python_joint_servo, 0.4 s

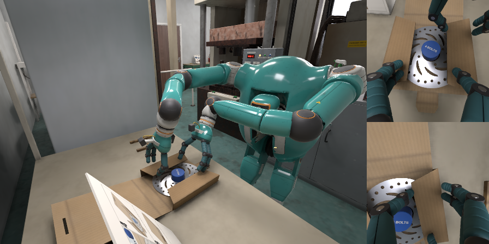R joints 98 37 -83 62 -102 87 -32, 626 -176 51, 15 -28 -95, -21 -95 24, 55, tips 0 -37 145, 12 35 147, -12 35 147. L joints 87 15 -69 90 -142 94 -7, 518 -96 53, 59 1 -81, -5 -100 -5, 99, tips 0 59 145, 12 -58 147, -12 -58 146. Torso joints 466. Base. Camera 932 314 447, -63 -68 -37, -72 69 -3
right.servo_j([1.705, 0.639, -1.449, 1.080, -1.783, 1.510, -0.558])
right.gripper.move(0.055)
right.move_thumb(0.000, -0.037, 0.145)
right.move_index(0.012, 0.035, 0.147)
right.move_middle(-0.012, 0.035, 0.147)
left.servo_j([1.524, 0.256, -1.203, 1.563, -2.476, 1.640, -0.114])
left.gripper.move(0.099)
left.move_thumb(0.000, 0.059, 0.145)
left.move_index(0.012, -0.058, 0.147)
left.move_middle(-0.012, -0.058, 0.146)
torso.move(0.466)
base.move(0.000, 0.000, 0.000)

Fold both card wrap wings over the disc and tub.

right.servo_j([1.704, 0.643, -1.450, 1.080, -1.785, 1.511, -0.560])
right.gripper.move(0.039)
right.move_thumb(0.000, -0.031, 0.145)
left.servo_j([1.524, 0.254, -1.206, 1.557, -2.475, 1.640, -0.116])
left.gripper.move(0.096)
left.move_thumb(0.000, 0.057, 0.146)
left.move_middle(-0.012, -0.056, 0.147)
